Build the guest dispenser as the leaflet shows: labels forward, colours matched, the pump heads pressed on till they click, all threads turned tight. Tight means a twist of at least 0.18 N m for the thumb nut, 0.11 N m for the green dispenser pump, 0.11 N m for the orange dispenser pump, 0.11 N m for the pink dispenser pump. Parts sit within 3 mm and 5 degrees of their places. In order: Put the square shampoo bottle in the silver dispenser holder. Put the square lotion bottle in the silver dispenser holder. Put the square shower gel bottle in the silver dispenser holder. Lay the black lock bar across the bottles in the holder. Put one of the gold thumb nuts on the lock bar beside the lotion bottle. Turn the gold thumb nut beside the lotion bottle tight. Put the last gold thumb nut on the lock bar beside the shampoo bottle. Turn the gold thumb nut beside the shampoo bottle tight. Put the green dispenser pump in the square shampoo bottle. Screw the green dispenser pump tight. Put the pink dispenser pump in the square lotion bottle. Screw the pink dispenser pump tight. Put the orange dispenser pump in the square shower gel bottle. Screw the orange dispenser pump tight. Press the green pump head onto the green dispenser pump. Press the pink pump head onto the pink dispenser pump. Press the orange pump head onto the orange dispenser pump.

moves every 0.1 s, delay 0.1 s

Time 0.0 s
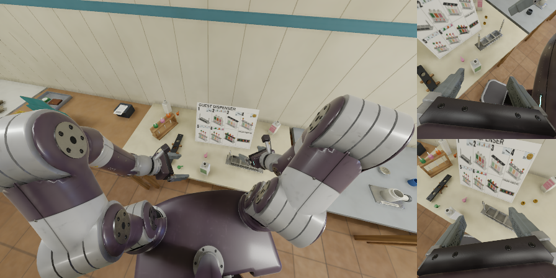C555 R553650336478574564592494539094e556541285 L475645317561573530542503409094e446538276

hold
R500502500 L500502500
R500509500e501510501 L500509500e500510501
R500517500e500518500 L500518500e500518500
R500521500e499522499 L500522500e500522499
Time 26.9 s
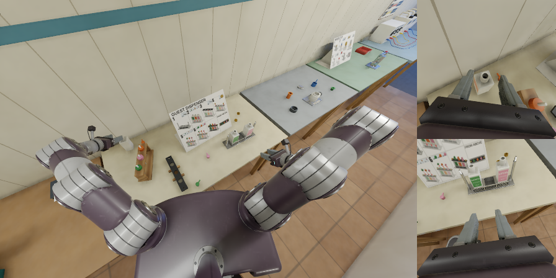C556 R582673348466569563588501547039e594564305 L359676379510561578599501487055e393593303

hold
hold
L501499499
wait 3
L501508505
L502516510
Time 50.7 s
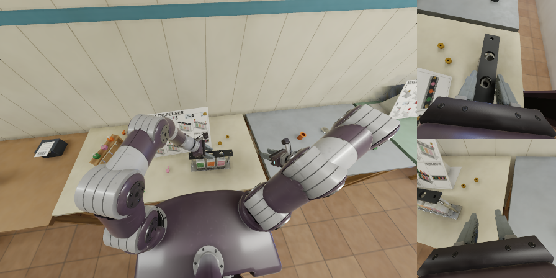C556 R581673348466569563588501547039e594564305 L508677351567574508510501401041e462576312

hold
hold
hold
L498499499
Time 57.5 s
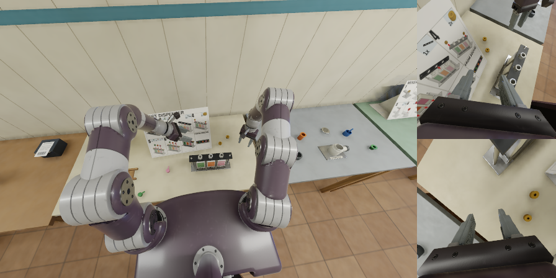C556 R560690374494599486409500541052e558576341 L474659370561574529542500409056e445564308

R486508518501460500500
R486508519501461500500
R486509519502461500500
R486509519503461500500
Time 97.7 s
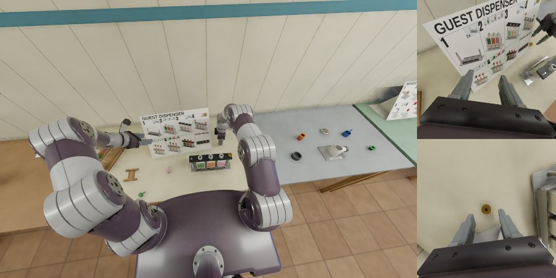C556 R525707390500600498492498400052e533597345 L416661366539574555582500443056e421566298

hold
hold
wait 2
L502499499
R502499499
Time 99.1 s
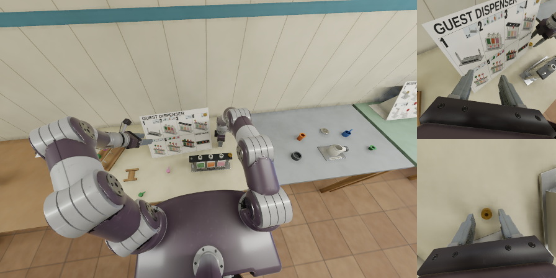C556 R525715390501600499492499400052e533604346 L416661366539574555582500443056e422566298

R501511499500500500500
R500505499
R500501499
hold
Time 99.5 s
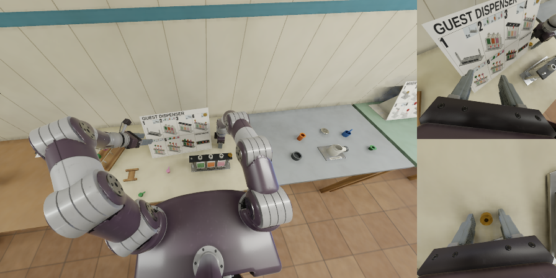C556 R525719390501600498492499400052e533607347 L416661366539574555582500443056e422566298

R501499499500500500460
R501499499500500500460
R501499499500500501460
R501499499500500501477
R501498499
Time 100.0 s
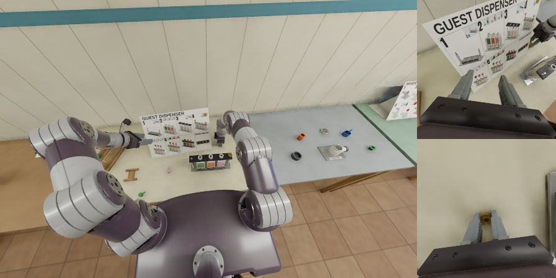C556 R525719390500600498492498400023e533607347 L416661366539574555582500442056e422566298

R500492499
R500485499
R500481500
R501482499
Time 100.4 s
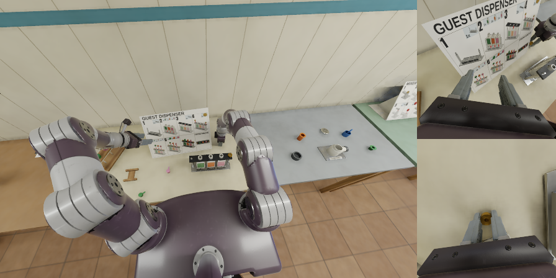C556 R525715390500600499492499400023e533603346 L416661366539574555582500442056e422566298

R501489499
hold
R500499499
hold
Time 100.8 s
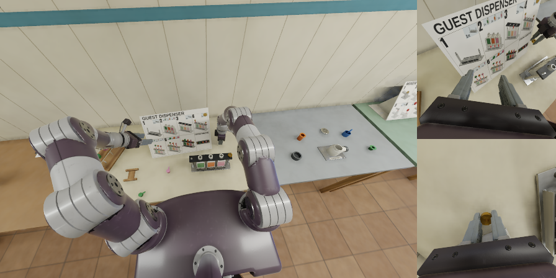C556 R525711390500600498492498400023e533601346 L416661366539574555582500442056e422566298

R500497499
R500487499
R500474498500499500500
R500461497500498499500
R499452497500497499500
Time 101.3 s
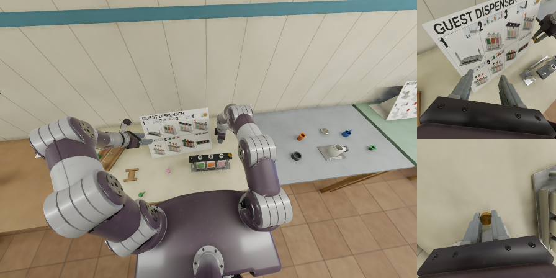C556 R524704389500600499493499400023e533592344 L416661366539574555582500442056e422566298

R498447497499497500500
R497447495499495500500
R491450489499487500500
R484455483499478500500
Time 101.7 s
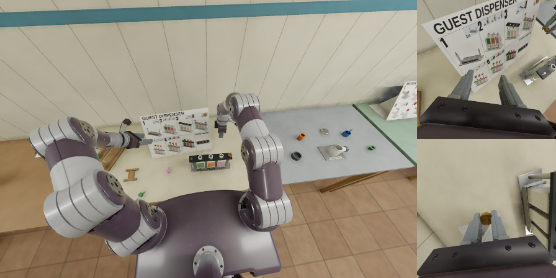C556 R523683388500600499500499400023e533575338 L416661366539574555582500442056e421566298

R477467477499470500500
R473480473499464500500
R472490471499462500500
R472496471499462500500
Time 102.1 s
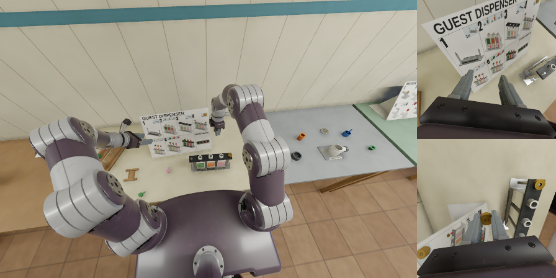C556 R513671379501600499544499410023e527565330 L416661366539574555582500442056e422566298

R472499471499462500500
R471500471499462501500
R471499471499462501500
R471499471499462501500
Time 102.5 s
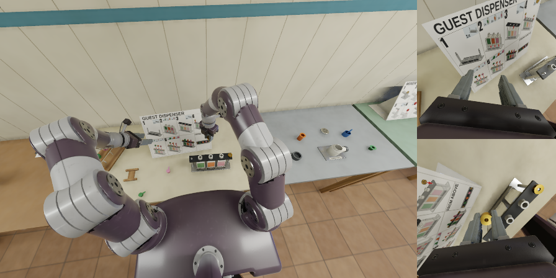C556 R501671367501600499585499447023e520562324 L416661366539574555582500442056e422566298

R472500471500462501500
R472501471500462500500
R472501472499462500500
R472505472499463501500
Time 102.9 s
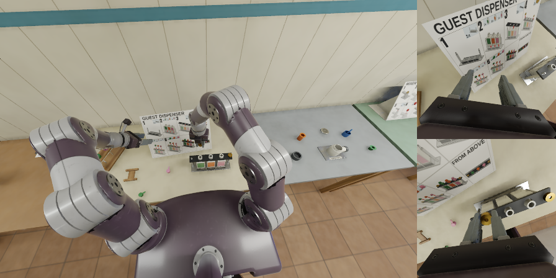C556 R489671355502600499600498500023e513560318 L416661366539574555582500442056e422566298

R476515475499467501500
R481525479500473501500
R488528487500483501500
R495525494500493501500
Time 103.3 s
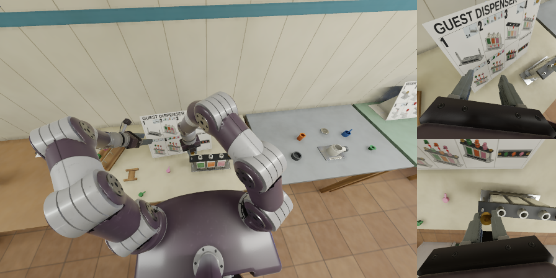C556 R479678346502600499590499543023e506565316 L416661366539574555582500443056e422566299

R500515498
hold
R502499499500500500500
R501499499
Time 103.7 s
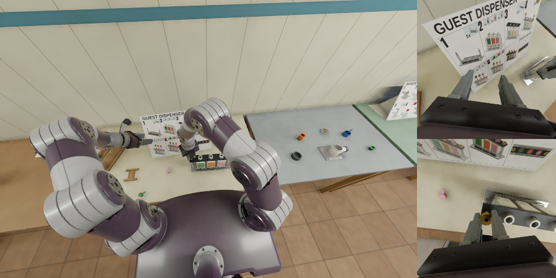C556 R479684345501600499589500546023e505568317 L416661366539574555582500443056e422566298

hold
hold
R501501499
R502502499
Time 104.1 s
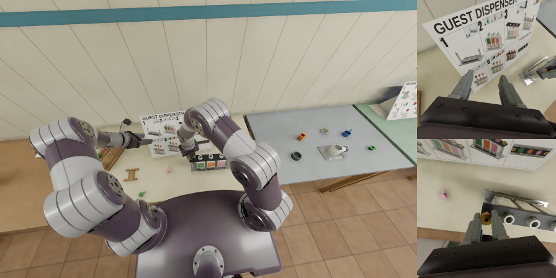C556 R479684346501600499589500546023e505569317 L416661366539574555582500443056e422566298

R502503499
R501503500
R501504500
R501504499
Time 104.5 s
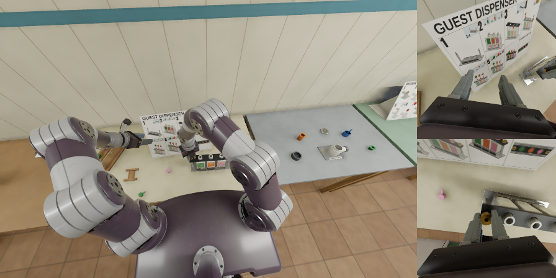C556 R479686346501600499589500546023e504570318 L416661366539574555582500443056e422566298

R501504499
R501504499
hold
hold
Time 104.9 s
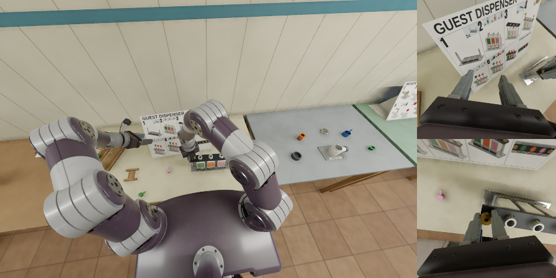C556 R479687346501600499589500546023e504571319 L416661366539574555582500443056e422566299

L501499500
R501502499
R501502499500504500500
R501502499500525500500
R501502499500547500500
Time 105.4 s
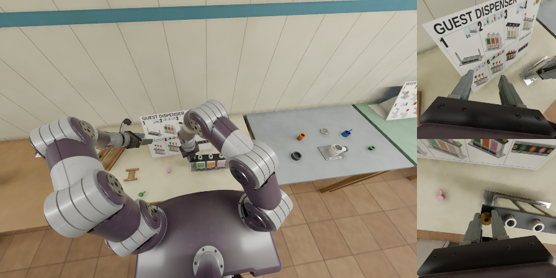C556 R479687346501600499592499540023e504571319 L416661366539574555582500442056e422566299

R501502499501558500500
R501502499501561500500
R501502499500561500500
R501502499500561500500
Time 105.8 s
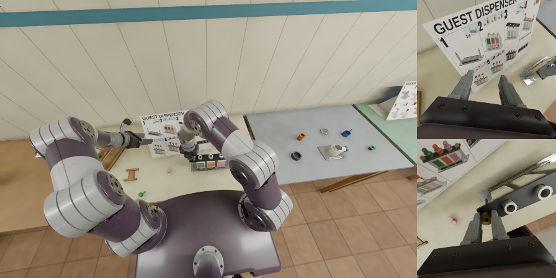C556 R479687346501600499591499459023e504571319 L416661366539574555582500442056e422566299

R501502499500561500500
R501502499500561500500
R501502499500561500500
R501502499500561500500
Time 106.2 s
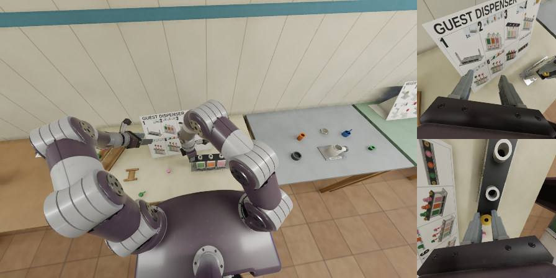C556 R479687346501600499525499403023e504571319 L416661366539574555582500443056e422566299

R501502499500561500500
R501502499500561500500
R501502499500562500500
R501502499500561500500
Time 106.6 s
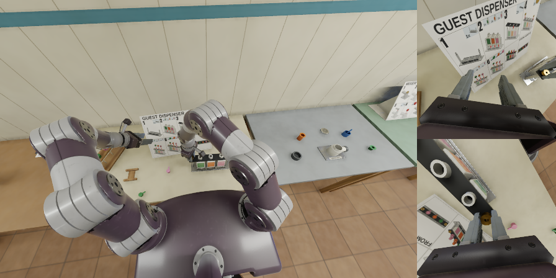C556 R478687346501600499450499413023e504571319 L416661366539574555582500442056e422566299

R501502499500561500500
R501501499500561500500
R501501499500561500500
R501501499500561500500
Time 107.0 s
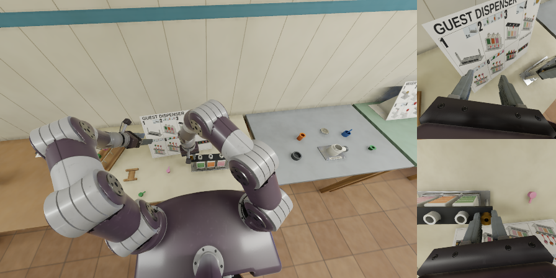C556 R479687346500600499400500496023e504571319 L416661366539574555582500443056e422566299

R501501499500561499500
R501501499500561499500
R501501499500561500500
R501501499500561500500
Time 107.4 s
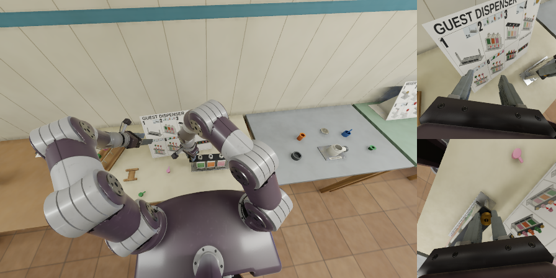C556 R479687346501600499426502567023e504571319 L416661366539574555582500443056e422566299

R501501499500561500500
R501501499500562500500
R501501499500562500500
R501501499500557500500
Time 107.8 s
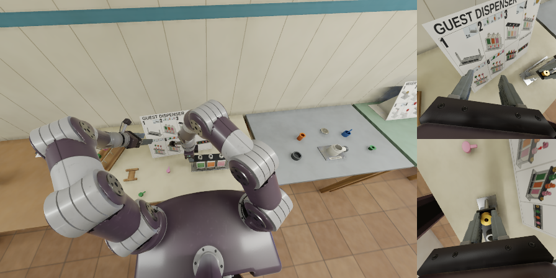C556 R479687346501600499518501598023e504571319 L416661366539574555582500443056e422566299

R501501499500536500500
hold
hold
hold
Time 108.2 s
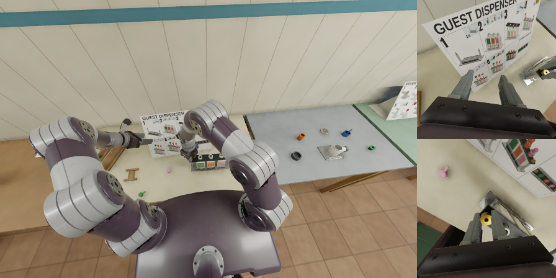C556 R479687346501600499557501582023e504571319 L416661366539574555582500442056e422566299

R501501499500501500513
hold
hold
hold
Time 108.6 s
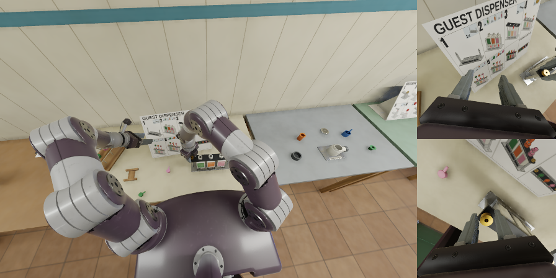C556 R479688346501600499557501582036e504571319 L416661366539574555582500443056e422566298

R501499499500486500500
R501499499500462500500
R501499499500446500500
R501499499500440500500
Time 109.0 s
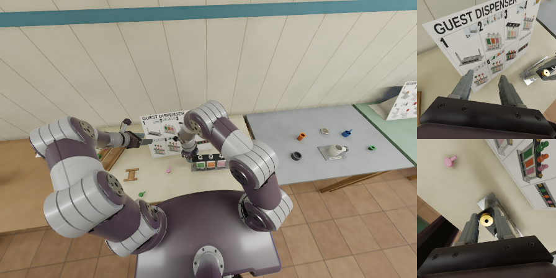C556 R479688346501600499525501597036e504571319 L416661366539574555582500443056e422566298

R501499499500439501500
R502499499500439501500
R502500499500439500500
R501500499500439500500
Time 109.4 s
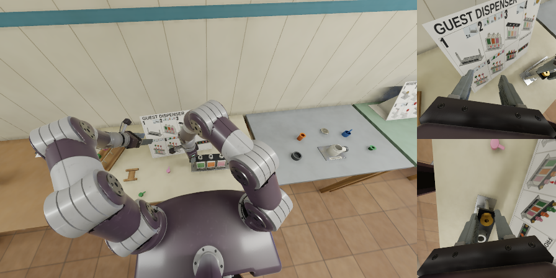C556 R479688346501600499431501573036e504571318 L416661366539574555582500442056e422566298

R500499499500439500500
R501499499500439500500
R501499499500439500500
R501499500500439500500
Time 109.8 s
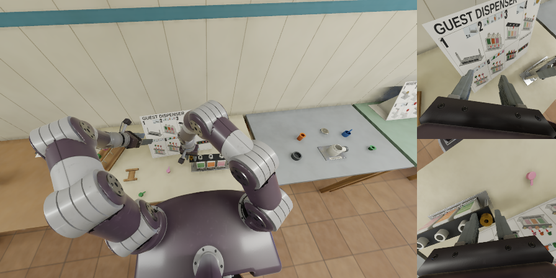C556 R479688345501600499400501492036e504571318 L416661366539574555582500443056e422566298

R501499500500440500500
R502499499500440500500
R502499499500439500500
R501499499500439500500
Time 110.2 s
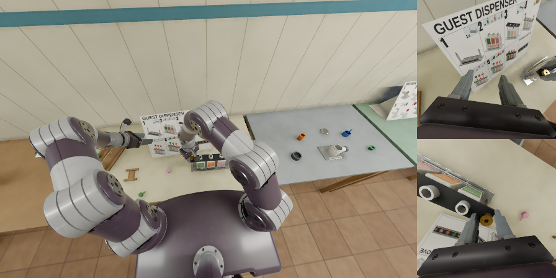C556 R479688346501600499444500417036e504571318 L416661366539574555582500442056e422566298

R500499499500439500500
R501500499500439500500
R501500499500439500500
R501499499500440500500
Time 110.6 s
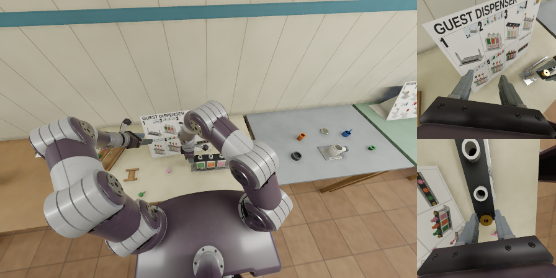C556 R479688346501600499520499402036e504571318 L416661366539574555582500443056e422566298

R501499499500440500500
R501499499500439500500
R502499499500452500464
R502499499500477500500
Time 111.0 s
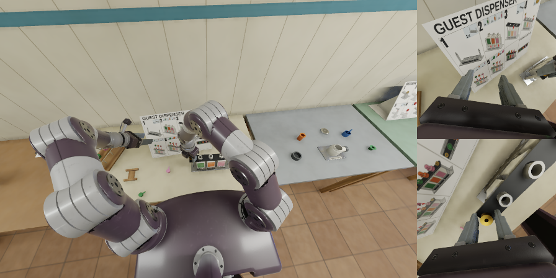C556 R479688346501600499588498453036e504571318 L416661366539574555582500443056e422566298

hold
R501499499500500500500
R501499499500513500500
R501499499500537500500
